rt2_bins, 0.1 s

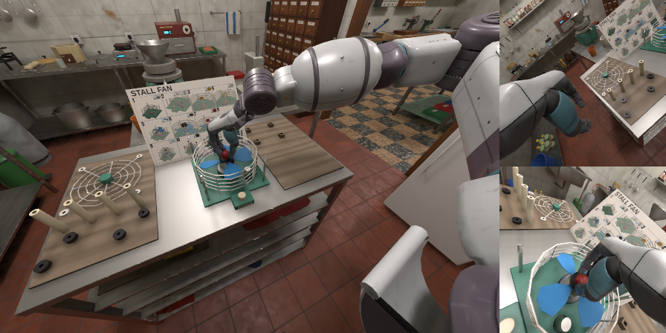R 660 -222 111, 0 0 -100, 88 48 0, 22, tips 22 36 153, 30 79 154, 5 77 154. L 620 438 284, 1 -1 -100, -93 38 -1, 18, tips 21 -31 153, 23 -84 155, 9 -54 93. Base. Head -33 45. Camera 226 -45 494, 60 -39 -70, -54 -84 0

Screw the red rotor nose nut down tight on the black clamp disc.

0 128 128 128 128 128 97 240 128 130 127 127 127 127 129 127 128 128 128 128 128 128 128 217 128 128 128 128 128 128 128 128 128 128 128 128 128 128
